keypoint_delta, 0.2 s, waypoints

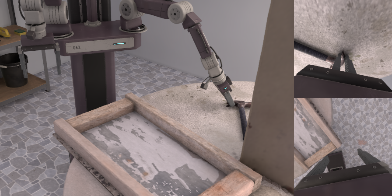R -385 541 1150, 0 100 0, -95 0 -30, 110. L 419 808 1406, 50 86 9, -18 1 98, 15. Camera 1560, 1 49 87, 100 -2 0

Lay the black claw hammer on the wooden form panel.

R499500500501500500501500500 L465499498503500485497501515
